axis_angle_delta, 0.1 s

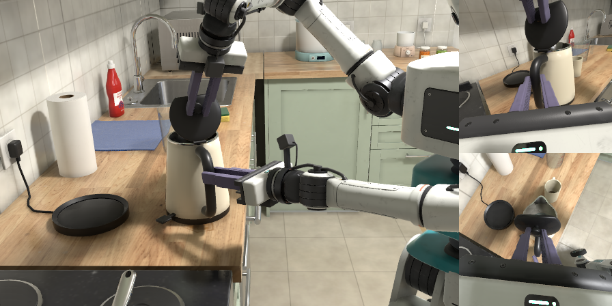R 396 -479 277, -7 -49 -87, -89 42 -17, 23. L 415 -415 146, 14 -98 -15, -99 -14 -1, 23. Camera 1014 346 572, -60 -71 -36, -75 66 -4

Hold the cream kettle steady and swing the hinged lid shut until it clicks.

right position: -0.9 -2.1 -0.4; rotation: 0.93 -0.13 -0.34 5.9; gripper: 1.7
left position: 0.1 0.0 0.0; rotation: -0.17 0.91 0.38 0.9; gripper: 0.0
